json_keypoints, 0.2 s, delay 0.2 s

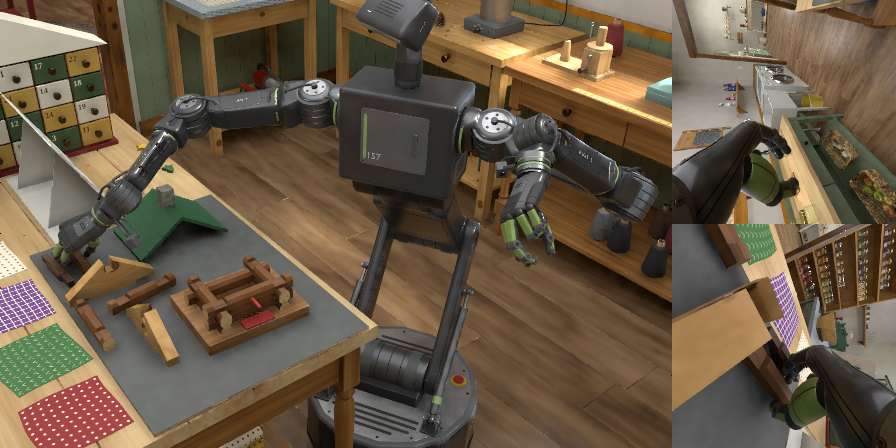R 488 -648 31, -26 -47 -85, 87 -49 1, 31, tips 15 24 124, 23 70 126, 6 70 125, -10 40 66, -22 39 59. L 444 394 311, 35 61 -71, -86 50 0, 35, tips 15 -22 124, 24 -72 126, 6 -72 125, -10 -40 66, -21 -39 59. Base. Camera 1560 492 1049, -77 -34 -54, -40 92 0
{"right": {"points": [518.5, -591.8, 132.8, 465.3, -635.4, 31.2, 509.9, -660.5, 31.4], "thumb": [15.0, 23.7, 124.1], "index": [23.4, 69.5, 125.7], "middle": [6.1, 70.0, 125.1], "ring": [-9.8, 40.2, 65.7], "little": [-21.7, 39.3, 59.2]}, "left": {"points": [401.3, 320.6, 395.7, 419.8, 407.7, 310.7, 467.4, 380.0, 310.5], "thumb": [14.8, -21.9, 124.2], "index": [23.5, -71.6, 125.5], "middle": [6.4, -72.4, 125.0], "ring": [-10.0, -40.2, 66.1], "little": [-21.0, -39.2, 59.4]}, "base": [0.0, 0.0, 0.000]}

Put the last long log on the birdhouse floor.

{"right": {"points": [518.4, -591.7, 132.0, 469.6, -637.9, 30.4, 505.3, -657.9, 30.6], "thumb": [15.0, 28.7, 124.1], "index": [23.4, 63.6, 125.7], "middle": [6.1, 65.0, 125.1], "ring": [-9.9, 40.2, 65.8], "little": [-21.5, 39.3, 59.3]}, "left": {"points": [401.3, 320.7, 395.8, 419.9, 407.6, 310.7, 467.4, 380.0, 310.6], "thumb": [15.0, -21.5, 124.3], "middle": [6.9, -73.0, 125.1], "ring": [-10.0, -40.2, 66.2], "little": [-20.6, -39.0, 59.6]}, "base": [0.0, 0.0, 0.001]}
